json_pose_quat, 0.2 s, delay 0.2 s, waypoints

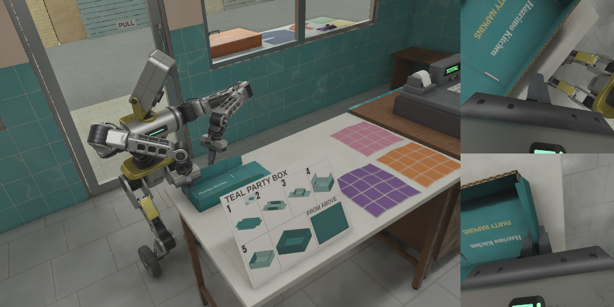R 451 -65 879, 0 0 -100, -14 -99 0, 8. L 357 116 900, -3 -32 -95, -95 -30 13, 0. Base. Camera 1429 -540 1732, -69 49 -54, 63 77 -10
{"right": {"position": [0.451, -0.065, 0.879], "rotation": [0.001, 0.997, -0.071, 0.001], "gripper": 0.008}, "left": {"position": [0.357, 0.116, 0.900], "rotation": [0.140, 0.802, -0.575, 0.084], "gripper": 0.000}, "base": [0.000, 0.000, 0.000]}

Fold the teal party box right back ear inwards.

{"right": {"position": [0.451, -0.065, 0.874], "rotation": [0.000, 0.998, -0.070, 0.000], "gripper": 0.006}, "left": {"position": [0.361, 0.145, 0.896], "rotation": [0.142, 0.877, -0.455, 0.059]}}
